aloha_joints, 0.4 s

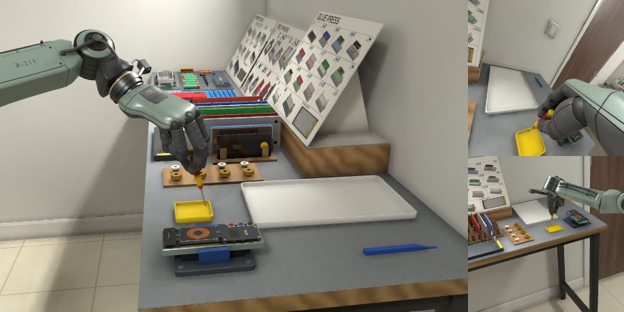R joints -11 3 95 -47 -77 82, 605 -50 107, 27 -12 -96, 39 -89 22, 1, tips 21 45 148, 31 67 150, 8 63 149, -14 51 71. Torso joints 824. Base. Camera 245 -787 425, 49 80 -35, 85 -52 0
[-0.196, 0.061, 1.652, -0.815, -1.344, 1.439, 0.01, 0.021, 0.045, 0.148, 0.031, 0.067, 0.150, 0.008, 0.063, 0.149, -0.014, 0.051, 0.071, 0.824, 0.000, 0.000, 0.000]

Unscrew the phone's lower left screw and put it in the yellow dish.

[-0.209, 0.018, 1.726, -0.814, -1.376, 1.425, 0.00, 0.022, 0.049, 0.147, 0.030, 0.062, 0.148, 0.008, 0.063, 0.149, -0.014, 0.051, 0.071, 0.824, 0.000, 0.000, 0.000]
